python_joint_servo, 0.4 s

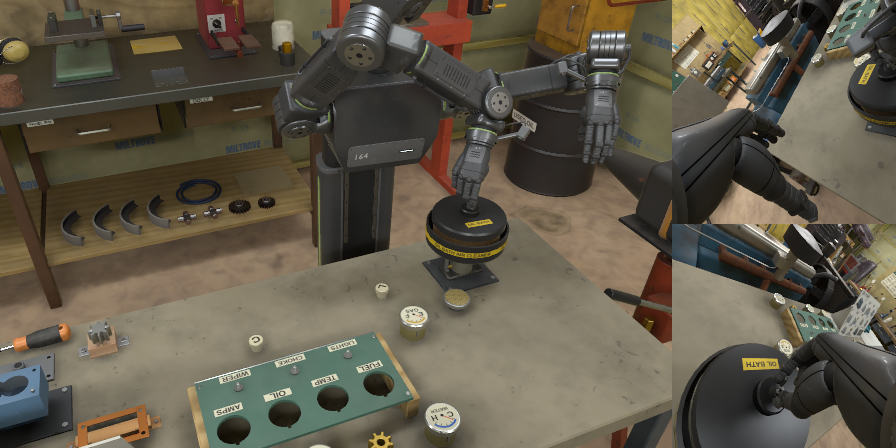R joints 143 -14 -117 96 -64 80 -48, 410 93 194, 1 1 -100, 75 -66 0, 0, tips 3 34 101, 16 51 105, 5 36 60, -8 34 53, -18 33 48. L joints 143 84 -108 117 105 -81 11, 416 328 291, 0 -1 -100, -90 43 0, 81, tips 13 7 104, 18 -86 105, 3 -86 105, -11 -86 102, -23 -84 88. Torso joints 662. Base. Camera 1315 -452 850, -79 22 -57, 27 96 0
right.servo_j([2.493, -0.247, -2.042, 1.681, -1.125, 1.394, -0.830])
right.gripper.move(0.000)
right.move_thumb(0.003, 0.034, 0.101)
right.move_index(0.016, 0.051, 0.105)
right.move_middle(0.005, 0.036, 0.060)
right.move_ring(-0.008, 0.034, 0.053)
right.move_little(-0.018, 0.033, 0.048)
left.servo_j([2.487, 1.466, -1.877, 2.044, 1.831, -1.420, 0.191])
left.gripper.move(0.081)
left.move_thumb(0.013, 0.007, 0.104)
left.move_index(0.018, -0.086, 0.105)
left.move_middle(0.003, -0.086, 0.105)
left.move_ring(-0.011, -0.086, 0.102)
left.move_little(-0.023, -0.084, 0.088)
torso.move(0.662)
base.move(0.000, 0.000, 0.000)

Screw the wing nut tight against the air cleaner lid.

right.servo_j([2.371, -0.009, -1.909, 1.929, -1.525, 1.257, -1.152])
right.gripper.move(0.015)
right.move_thumb(0.013, 0.019, 0.105)
right.move_index(0.014, 0.059, 0.106)
right.move_middle(0.005, 0.036, 0.062)
right.move_ring(-0.008, 0.034, 0.054)
right.move_little(-0.017, 0.033, 0.049)
left.servo_j([2.487, 1.465, -1.877, 2.039, 1.833, -1.421, 0.188])
left.gripper.move(0.080)
left.move_thumb(0.013, 0.007, 0.105)
left.move_little(-0.024, -0.085, 0.088)
torso.move(0.661)
